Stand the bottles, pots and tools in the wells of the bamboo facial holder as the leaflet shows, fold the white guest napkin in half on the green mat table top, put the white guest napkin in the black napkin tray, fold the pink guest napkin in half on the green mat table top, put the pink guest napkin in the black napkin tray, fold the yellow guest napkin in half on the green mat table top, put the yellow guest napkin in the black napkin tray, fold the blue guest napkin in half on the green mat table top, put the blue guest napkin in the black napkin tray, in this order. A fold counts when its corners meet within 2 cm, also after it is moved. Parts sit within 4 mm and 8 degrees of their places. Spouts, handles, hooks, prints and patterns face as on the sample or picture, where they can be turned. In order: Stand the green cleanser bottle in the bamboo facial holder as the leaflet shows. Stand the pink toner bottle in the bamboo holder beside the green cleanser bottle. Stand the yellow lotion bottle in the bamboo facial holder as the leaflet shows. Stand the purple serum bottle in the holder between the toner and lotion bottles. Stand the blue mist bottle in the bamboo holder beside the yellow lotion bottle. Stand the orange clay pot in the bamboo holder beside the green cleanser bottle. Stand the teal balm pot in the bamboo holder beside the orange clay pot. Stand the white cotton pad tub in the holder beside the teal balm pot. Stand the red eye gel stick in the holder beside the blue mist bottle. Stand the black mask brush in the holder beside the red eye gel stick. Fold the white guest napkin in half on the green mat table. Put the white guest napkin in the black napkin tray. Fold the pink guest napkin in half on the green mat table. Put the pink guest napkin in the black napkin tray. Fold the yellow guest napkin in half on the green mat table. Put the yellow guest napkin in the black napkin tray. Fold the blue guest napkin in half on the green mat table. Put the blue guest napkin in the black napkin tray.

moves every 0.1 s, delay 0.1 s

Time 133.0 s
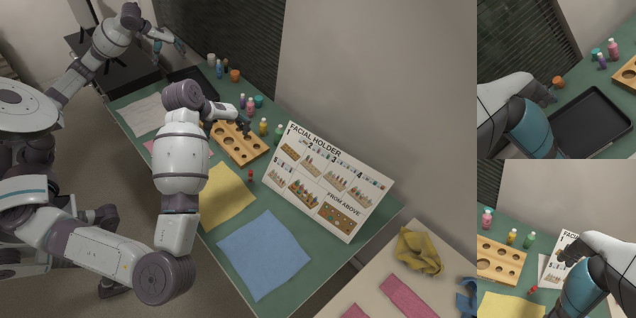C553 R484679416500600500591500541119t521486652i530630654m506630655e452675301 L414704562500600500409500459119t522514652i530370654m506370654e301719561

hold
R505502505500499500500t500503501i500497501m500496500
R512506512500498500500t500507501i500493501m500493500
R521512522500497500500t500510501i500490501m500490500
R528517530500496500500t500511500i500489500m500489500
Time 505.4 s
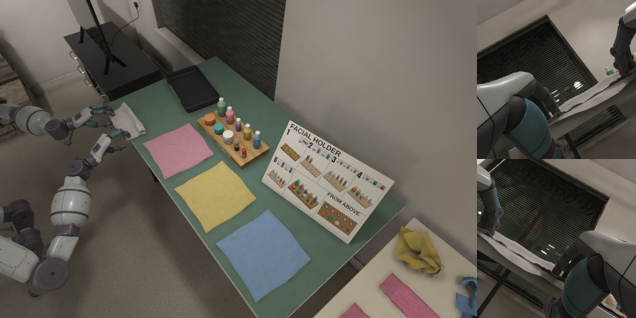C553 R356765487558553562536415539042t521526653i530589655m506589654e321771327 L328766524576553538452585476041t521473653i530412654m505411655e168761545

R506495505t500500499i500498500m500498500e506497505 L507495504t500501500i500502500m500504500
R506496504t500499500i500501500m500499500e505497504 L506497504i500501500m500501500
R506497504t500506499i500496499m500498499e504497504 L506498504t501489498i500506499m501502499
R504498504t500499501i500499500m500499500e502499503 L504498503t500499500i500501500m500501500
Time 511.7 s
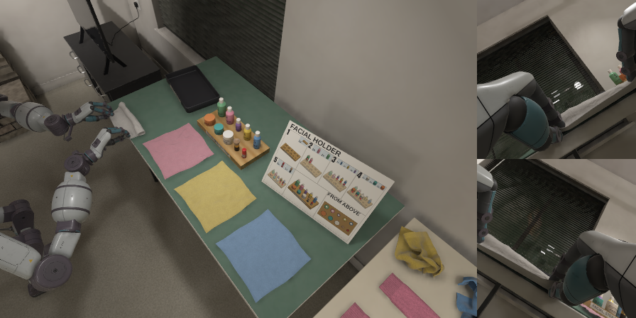C553 R357758489558553562536415538000t522551654i530570655m505565655e325768330 L330759525576553538452585476000t517452653i530438655m506435655e170758547

R504481503e509491505 L504480503
R503482502 L503482502
R502485502 L502486502i503518493
R501492501 L501492501
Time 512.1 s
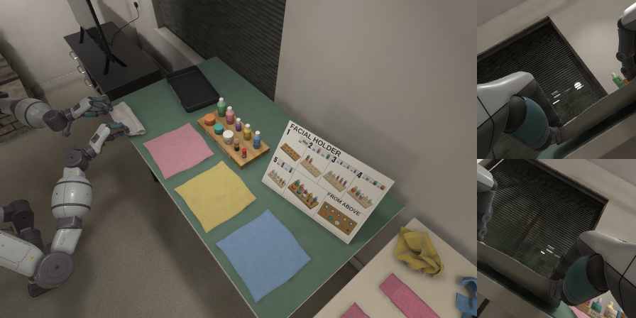C553 R359750490558553562536415539000t522551654i530570655m505565655e329764332 L331751526576553538452585476000t516452653i526438654m506436654e173755549

hold
hold
hold
hold
R503492502498500502500 L502491502498500502500e505490506
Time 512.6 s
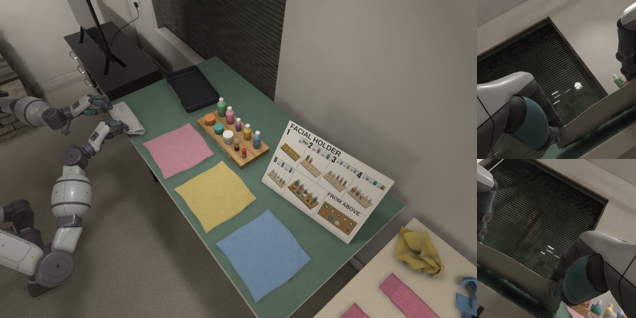C553 R359748490558553562536415539000t522551654i530570655m505565655e329764332 L332750527576553538452585476000t516452653i526438654m506436654e173755549

R506482504496500504500 L506482505497500505500e510482511
R510470507494500506500 L510470508496500508500e517473516
R512467509492500507500 L512467509495500510500e521468517
R515464512491500508500 L514463511494500511500e524464517
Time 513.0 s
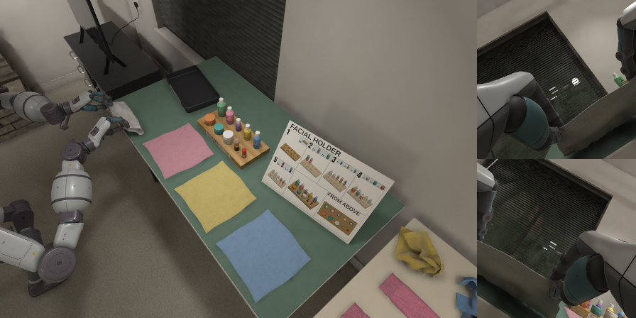C553 R362741492555559559541420543000t522551654i530570655m505565655e337755337 L334742529571560536446580473000t516452653i526438655m506436654e179745554

R518465513490500508500 L517464513494500511500e526464515
R521468516491500508500 L520468516494500511500e527466512
R524471517492500508500 L523471517495500510500e528469509
R524476518493500507500 L524476518495501509500e526473507
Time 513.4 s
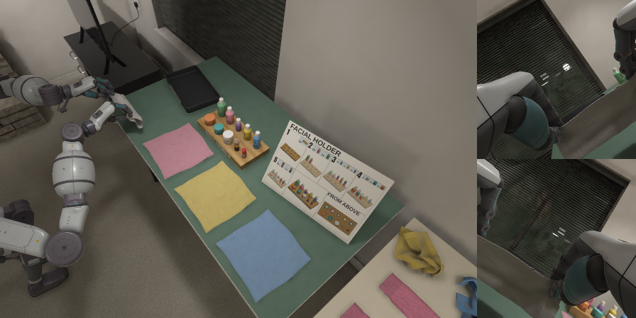C553 R369728498548572550549431553000t522551654i530570655m505565655e346741347 L341729534561573531435568467000t516452653i526438655m506436655e191732559

R523481517493500506500 L522481517496500507500e524477505
R518486514495500505500 L517486514497500506500
R514489510497501503500 L513489510498500504500
R507495504498501502500 L507494506
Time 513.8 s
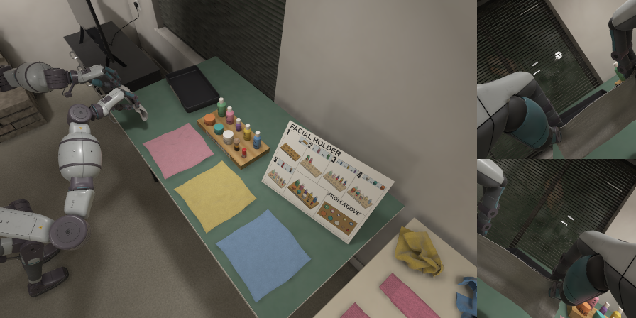C553 R376721503542579544554439558000t522551654i530570655m505565655e350734354 L349723539554580527429561464000t516452653i526438655m506436655e198725560

R503498501 L502498502499500501500
R501500500500500500500
hold
hold
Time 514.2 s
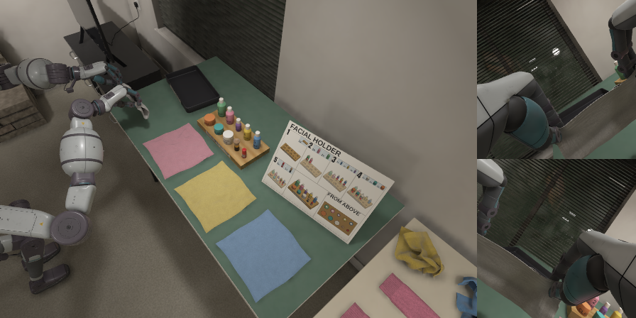C553 R378720505541581543555441559000t522551654i530570655m505565655e351733357 L351721541552581526427558463000t516452653i526438655m506436655e200724560

B502500500
B510500500
B524500500
L502502502500500500500 B541501500
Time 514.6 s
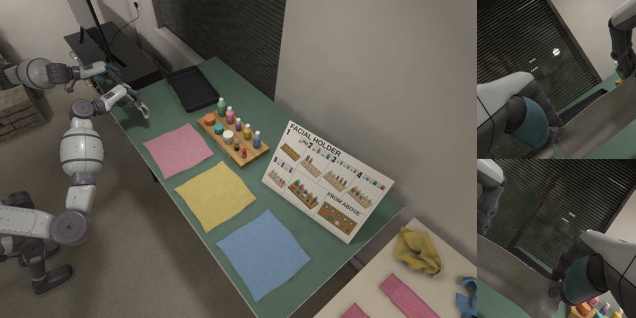C553 R379719505541580543555440558000t522551654i530570655m505565655e354733359 L352720542552581526428559463000t516452653i526438655m506436655e203724563

B553501501
B559501501
B558501501
B551501500
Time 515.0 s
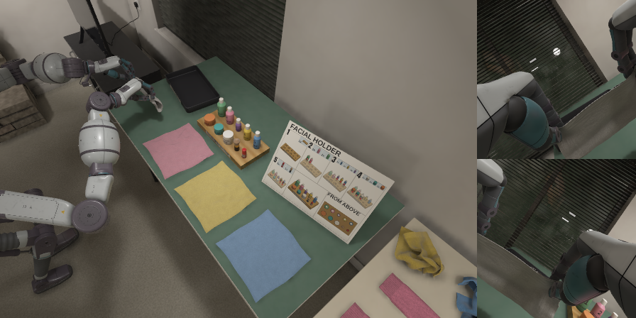C553 R397720520541581543555441559000t522551654i530570655m505565655e372733373 L369722556552581526428558463000t516452653i526438655m506436655e220724576

B538501500
B521501500
hold
hold
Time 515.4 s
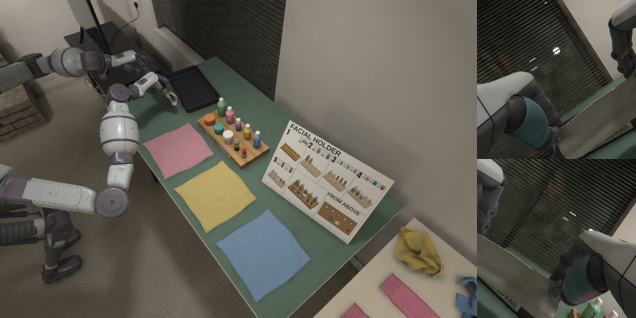C553 R408721529540581543555441559000t522551654i530570655m505565655e380733380 L381722565552581526427558463000t516452653i526438655m506436655e229724583

hold
hold
hold
hold
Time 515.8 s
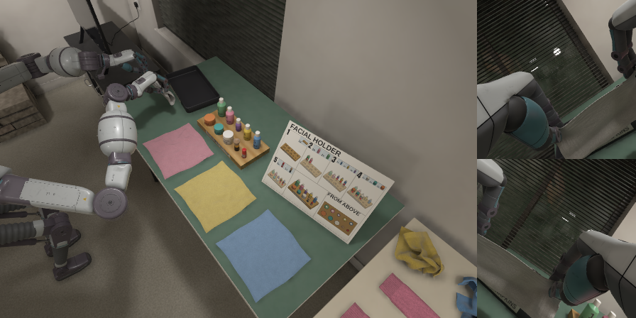C553 R406719527541580543555441559000t522551654i530570655m505565655e380733380 L379720563552581527428559463000t516452653i526438655m506436655e228724583

hold
hold
hold
hold
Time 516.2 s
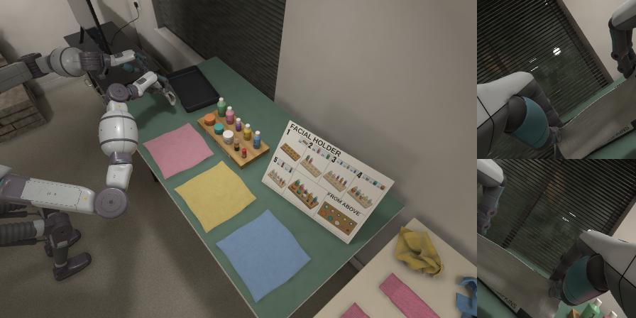C553 R407720528541581543555441559000t522551654i530570655m505565655e380733380 L379721564552581527428559463000t516452653i526438655m506436655e228724583

R508500506500501500500 L509500507
R516500513 L518500514500501501500
R526500521499502501500 L528500523499503501500
R532501525499503501500e502493526 L534501529499503501500e519491498
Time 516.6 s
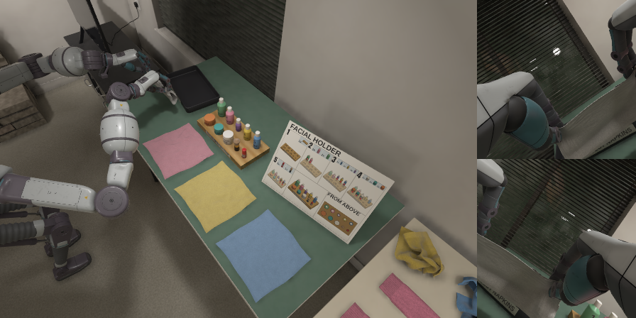C553 R411720531541581542556441558000t522551654i530570655m505565655e380733385 L384721567552581526427558464000t516452653i526438655m506436655e232723582

R535499527499503501500e502491529 L538499532499503501500e524489497
R536499527500503501500e501492530 L539499531500503501500e526489495
R536498527500503500500e499492532 L539498530500504500500e527489495
R536499527500504500500e499491532 L538499531500503500500
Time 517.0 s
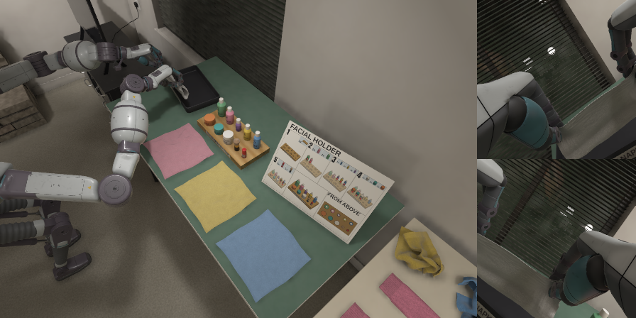C553 R425720542541582539560443557000t522551654i530570655m505565655e381729397 L399721579551583523424556467000t516452653i526438655m506436655e243718580

R535499527499504500500 L538499532499503501500
R535500528499503500500 L539500532499503501500
R536501527500503500500 L539501532500503500500
R536504526500503501500e495488533 L538504530500503500500e535484486
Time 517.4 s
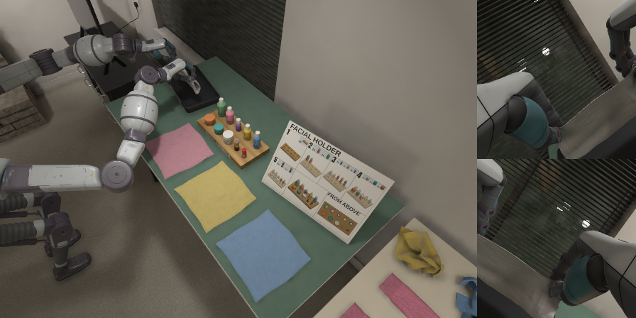C553 R438720551542583536562445555000t522551654i530570655m505565655e380726407 L413721589551584520422554469000t516452653i526438655m506436655e253714577

R532509522499502501500e495488529 L534509526500502501500
R527514517499501501500i499482493e495492524 L529512522500501502500
R520516512499501501500 L522516516500500502500
R515513508 L515514511
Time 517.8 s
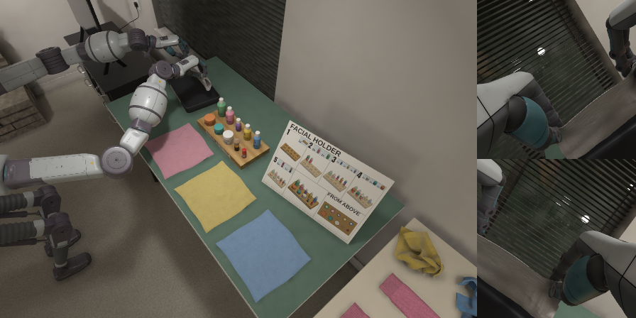C553 R450723560540585534565447554000t522551654i530570655m505565655e378722420 L428725599550585517420553472000t516452653i526437655m506436655e267709571

R508507503 L507509506500499501500
hold
L499499501500500500500
R500500499
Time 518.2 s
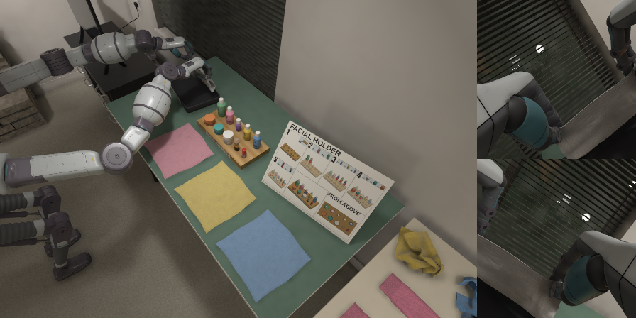C553 R454727563540585534566448554000t522551654i529570655m505565655e377722423 L432729602548586517419551471000t516452653i526437655m506436655e272708568

R501501499499500500500
hold
hold
hold
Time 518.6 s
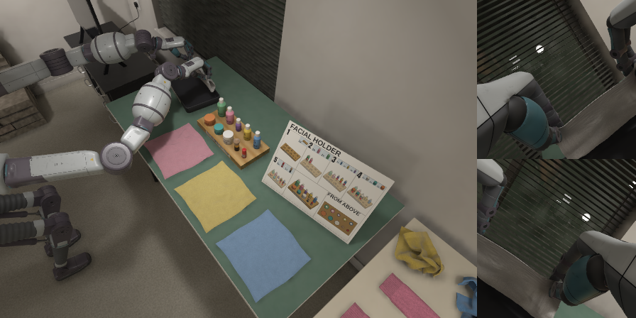C553 R454727563540585533566448555000t522551654i529570655m505565655e377721423 L432728602548586517419551471000t516452653i526437655m506436655e272708568

R500499499
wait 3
R500506499 L499506500500500501500
R499513499499500501500 L499512499499500502500
R497521499498500503500 L498521498499500503500
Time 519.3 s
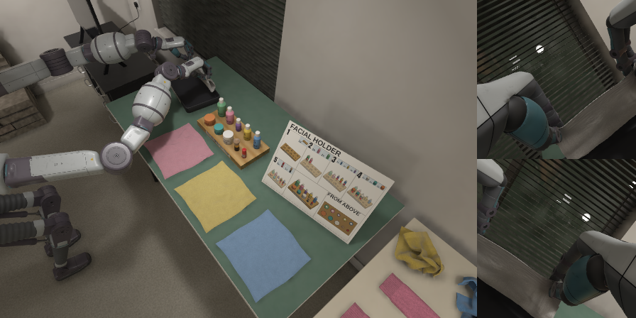C553 R454728563540586533566448555000t522551654i529570655m505565655e377722423 L431730602548586517419551471000t516452653i526437655m506436655e272709567

R496524498497500504500 L497525498498500504500
R493526497496500505500 L494526496498500506500
R491524495494500506500e500501499 L493523494497500508500
R489522494493500507500 L490522492496500509500
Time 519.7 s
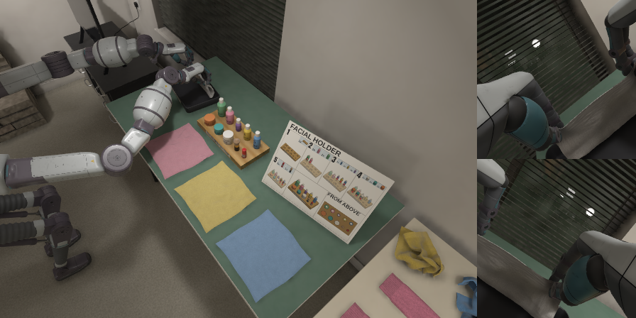C553 R452738562535589529569455557000t522551654i529570655m505565655e376725423 L430740601542590515416544470000t516452653i526437655m506436655e272712567

R488521493493500508500 L488521492496500510500
R486522492494500508500 L486521492497500509500
R486520492494500507500 L486520492497500508500e495499504
R486518492495500506500 L486519492497500508500
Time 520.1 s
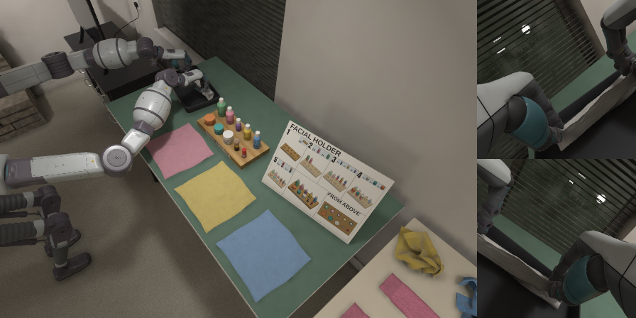C553 R447746559526594522572466560000t522551654i529570655m505565655e376726423 L425747598531594512411533468000t516452653i526437655m506436655e271713567

R487515493495500505500 L488515493497501507500
R490513493496500504500 L490512494498501505500
R493509496497500503500 L493509495499500504500
R496505498 L496505497
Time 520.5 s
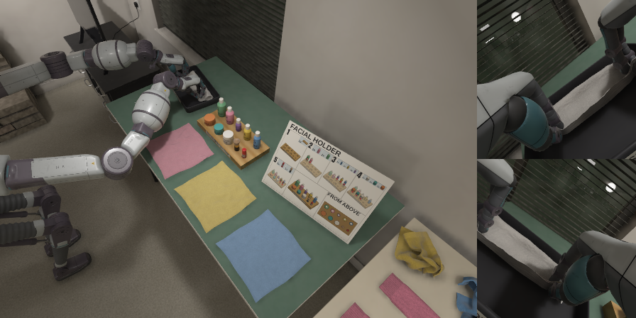C553 R441753556520597516574475562000t522551654i529570655m505565655e376728422 L419754595523597508409524467000t516452653i526437655m506436655e269713568

L499502499499500501500
hold
hold
hold
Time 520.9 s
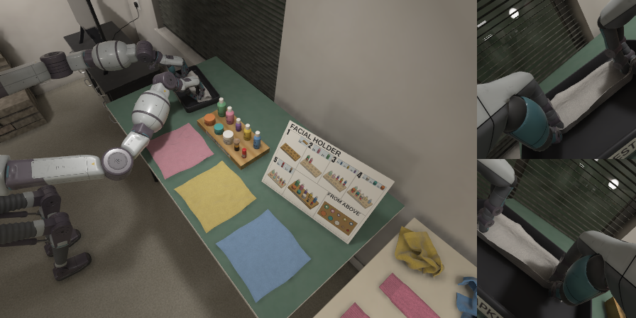C553 R440754555518597515575477562000t522551654i529570655m505565655e376728422 L418756594521597507408522467000t516452653i526437655m506436655e269713568

hold
hold
L499499499
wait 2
L500500501
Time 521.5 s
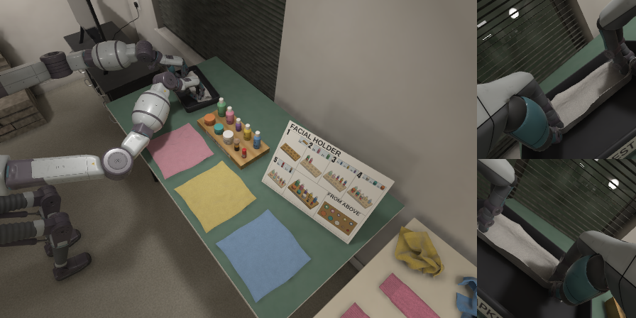C553 R440754555518597515575477562000t522551654i529570655m505565655e376728422 L418755594521597507408522467000t516452653i526437655m506436655e269713569

hold
Lm501508496
Rt502515493i500489495m501498497 Lt507484494i503510496m500502497
Rt500496498i500503498m500509499 Lt506502499i502493500m500490500
Rt500483499i500512499m500515499 Lt505513500i502486500m500485500
Rt499480500i500514500m500517500 Lt505516501i501479501m500483501
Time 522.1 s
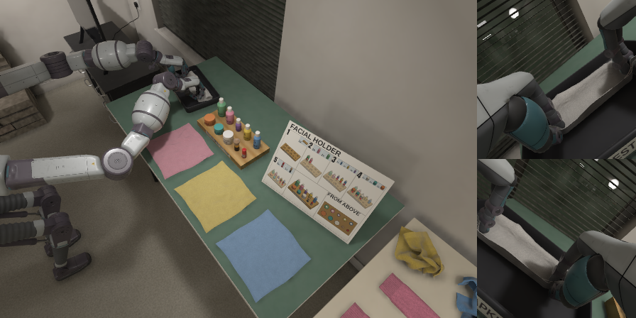C553 R440754555518597515575477562005t522548652i529573653m505573654e376728422 L418755594521598507408522467004t520455652i529433655m506428654e269713569

Rm500512501 Lt502515501i502480500m500488501
Rt500494501i500504501m500505501 Lt500506500i501490500m500494500
Li500498499m500498500
Lt500499500
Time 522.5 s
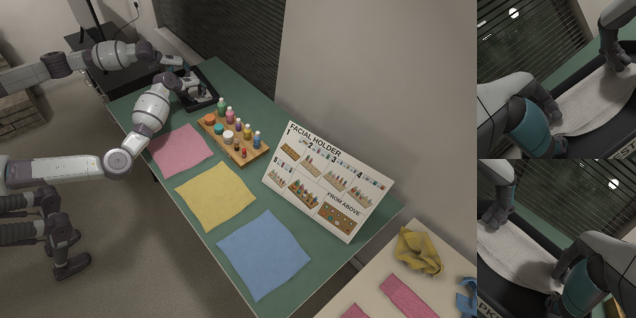C553 R440754555518597515575477562031t521532653i530583655m505584655e376728422 L418755594521598507408522467031t521468653i530416655m506416655e269713569

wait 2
R500500499 L500500499
R499500499 L499500499
R498500498 L498500499
R497500498 L497499499
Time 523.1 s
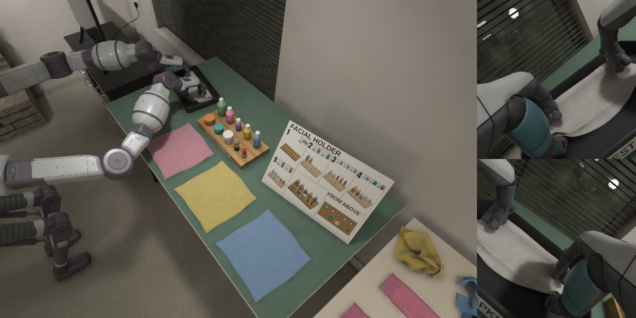C553 R440754555518597515575477562031t521533653i530583655m505584655e376728421 L418755594521598507408522467031t521467653i530416654m506416655e269713569

R497499498 L496499498
R496499499 L496499498
R496499499 L497500498
R497500498 L497500499
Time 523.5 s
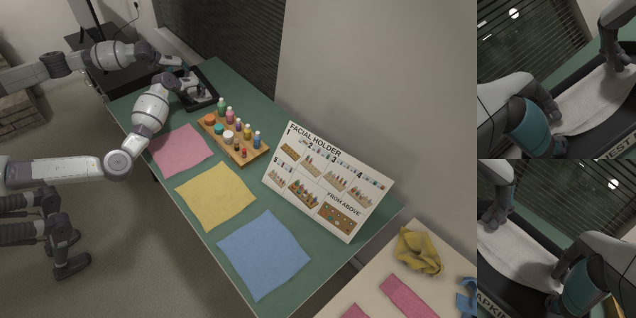C553 R439754554518597515575477562031t521533653i530583655m505584655e376729420 L417755593521597507408522467031t521467653i530416654m506416655e267714570

R497500498 L497500498
R497500498 L497499498
R497500499 L498499498
Re502497497 L498500499
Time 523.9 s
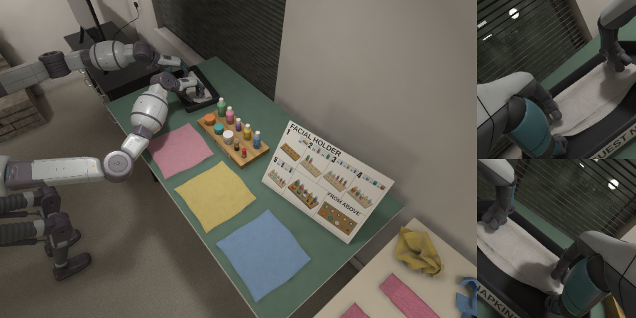C553 R438754554518597515575477562031t521533653i530583655m505584655e376729419 L415755592521597507408522467031t521467653i530416654m506416655e266714570

R499500499
hold
L500499500
hold
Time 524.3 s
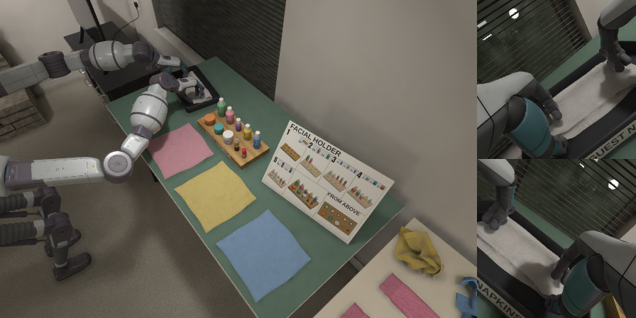C553 R437754553518597515575477562031t521533653i530583655m505584655e377729418 L415755592521598507408522467031t521467653i530416654m506416655e265714571

R500499500 L500499500
R499494500 L499494500
R498487499 L497487499
R496479497 L495478497
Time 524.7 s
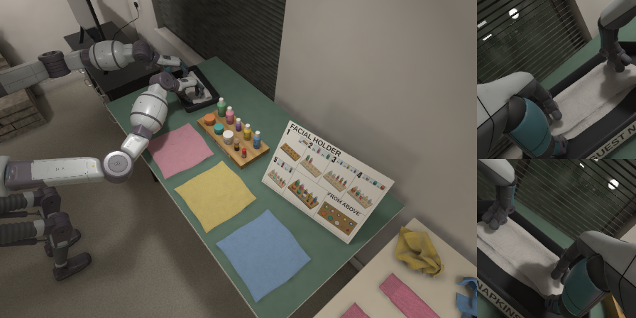C553 R437753553518597515575477562031t521533653i530583655m505584655e377728419 L415754592521598507408522467031t521467653i530417654m506416655e265714571

R493474496 L493474495e493487506
R489472495 L490473494
R487474493 L487474493
R485477491501500500500 L485477491500500499500
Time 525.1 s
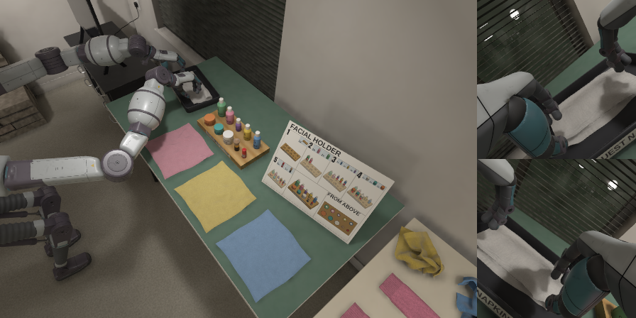C553 R434742551518597515575476562031t521533653i530583655m505584655e379725417 L411743590521597508408522467031t521467653i530417654m506416655e261709574

R485478491 L485478491
R485480491e505493491 L486479491
R487481493500500500500 L487480493500500500500
R490485494 L489485494
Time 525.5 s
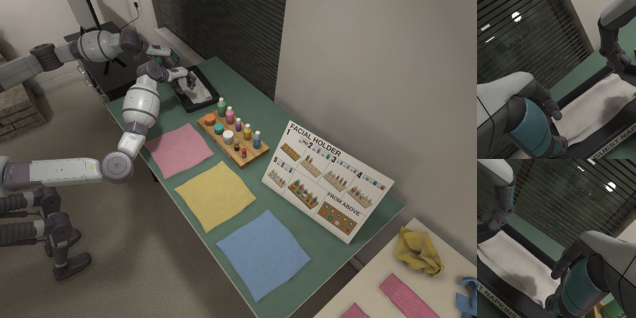C553 R427733548519597516575475562031t521533653i530583655m505584655e380722413 L405734587522597508409524467031t521467653i530417654m506416655e255706578

R493489496 L492490496e493493504
R496495498 L497495498500500500500
hold
hold
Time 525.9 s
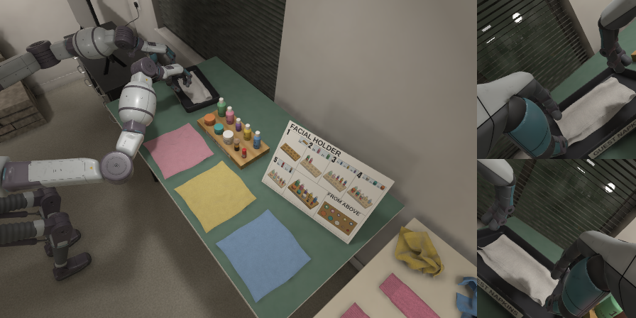C553 R425729547519597516575475562031t521533653i530583655m505584655e381722412 L403730585523597508409524467031t521467653i530417654m506416655e253705579

L500501500
hold
hold
hold
B499498500
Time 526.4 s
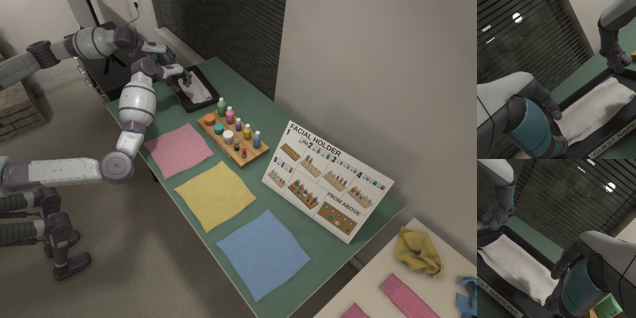C553 R425729547519597516575475562031t521533653i530583655m505584655e381722412 L403731585523597508409524467031t521467653i530417654m506416655e253705579

B497495500
B494490500
R500499498 B492486500
B490482500
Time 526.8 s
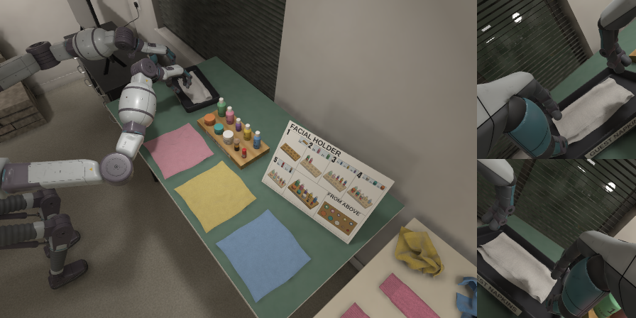C553 R425730543519597516575476562031t521533653i530583655m505584655e381722408 L403731581523597508409524467031t521467653i530417654m506416655e254705575

B488478500
B486474500
B485471501
B483469501
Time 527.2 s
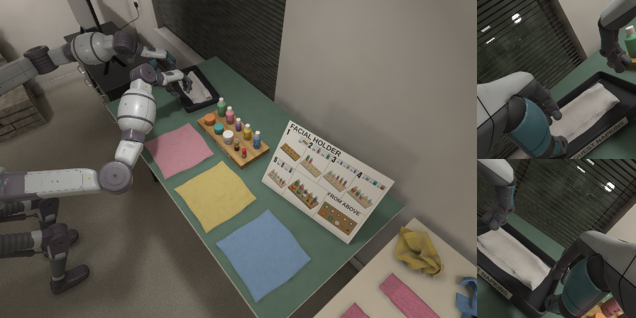C553 R427730532519597516575476562031t521533653i530583655m505584655e383722397 L405731570523597508409524467031t521467653i530417654m506416655e255705564

L500499499 B482466501
B480464500
B479462500
B478460500
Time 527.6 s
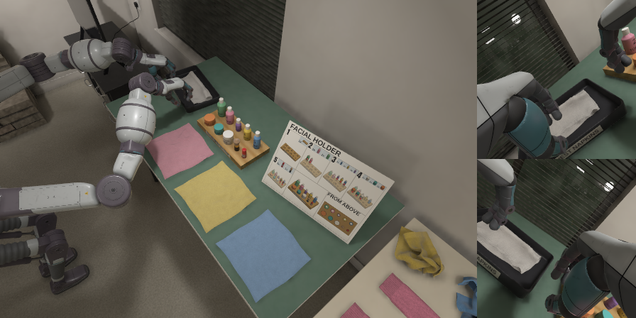C553 R429730516519597516575476562031t521533653i530583655m505584655e385722381 L407731554523597508409524467031t521467653i530417654m506416655e257705547

B478459500
B478459501
B478459501
B478459501
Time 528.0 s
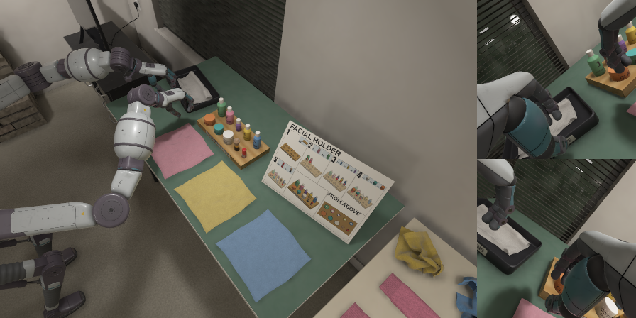C553 R431730499519597516575475562031t521533653i530583655m505584655e387722367 L409731538522597508409524467031t521467653i530417654m506416655e259705533

B478460500
B479461500
B480463500
B481465500
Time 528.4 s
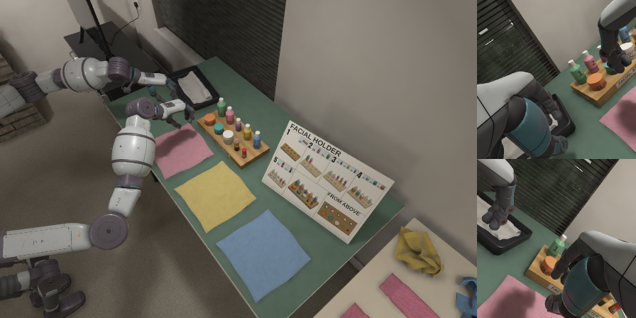C553 R434729481519597516574475562031t521533653i530583655m505584655e390722349 L412730520523597508409524467031t521467653i530417654m506416655e262705515

B482467500
B484470501
B485473501
B487476500
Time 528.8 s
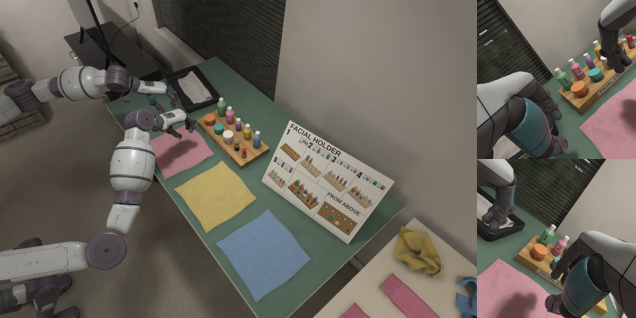C553 R436729467519597516574475562031t521533653i530583655m505584655e392722334 L414730505522597508409524466031t521467653i530417654m506416655e264705500

B489480500
B491484500
B493488500
B496492500
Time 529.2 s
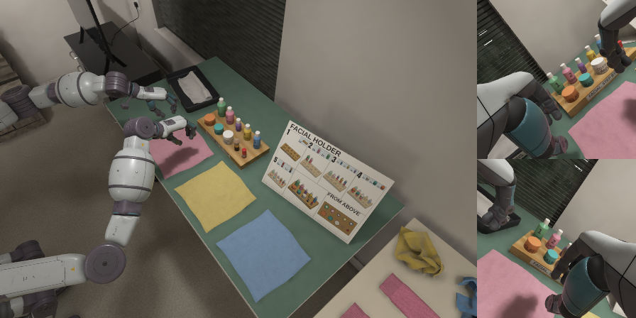C553 R437729458519597516574475562031t521533653i530583655m505584655e394722324 L415730496522597508409524466031t521467653i530417654m506416655e265705490

R500500501
hold
hold
hold
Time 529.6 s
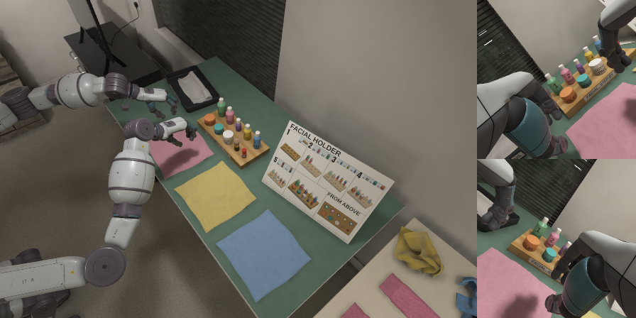C553 R438730457519597516574476562031t521533653i530583655m505584655e394722322 L415731495522597508409524466031t521467653i530417654m506416655e266705488

hold
hold
hold
hold
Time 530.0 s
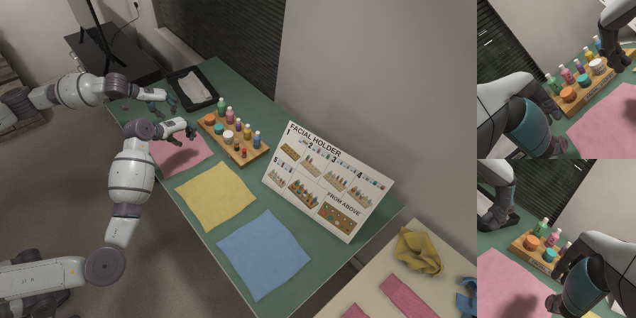C553 R438729457519597516574475562031t521533653i530583655m505584655e394722322 L415731495522597508409524466031t521467653i530417654m506416655e266705488

R494503494501499499500m500499500 L493503495501499499500t500501500i500499500m500499500
R487506487502499497500t500497500i500503500m500503500 L485506489501499497500t500505500i500496500m500496500
R480510479504498496500t500493500i500507500m500506500 L476510483502498495500t500508500i500492500m500492500
R475511475505497495500t500490500i500510500m500510500 L471511479503497494500t500510500i500490500m500490500
